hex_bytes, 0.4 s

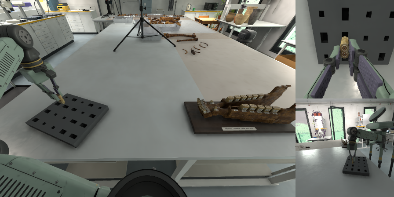R -437 342 392, 0 100 0, -35 0 -94, 14. Base. Head -1 43. Camera 452, 0 68 73, 100 0 0

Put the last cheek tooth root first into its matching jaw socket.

7FF80276E800800800ED6800800800800800
